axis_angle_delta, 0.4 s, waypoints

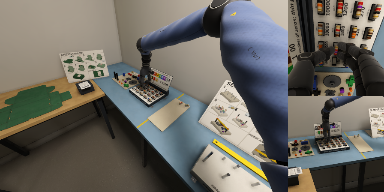R 887 122 66, -4 2 -100, -78 62 5, 4, tips 0 -14 176, 15 13 178, -15 12 178. Camera 142 12 540, 77 13 -62, 16 -99 0

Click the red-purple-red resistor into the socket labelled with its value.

position: 0.1 0.1 -1.0; rotation: 0.29 0.00 0.96 1.8; gripper: 0.0; thumb: 0.0 1.5 -0.6; index: 0.0 -1.3 -0.5; middle: 0.0 -1.2 -0.5
